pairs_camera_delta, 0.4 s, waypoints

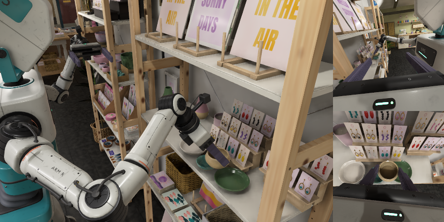R 167 141 831, 58 60 54, 34 43 -84, 70. L -303 -213 1090, 50 50 -71, -86 22 -46, 128. Camera 582, -2 -89 -45

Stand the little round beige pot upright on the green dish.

R: position x=+30 y=+26 z=-39 rotation rx=-0.2 ry=+3.0 rz=+1.3 grip=-14 | L: position x=+0 y=+0 z=+0
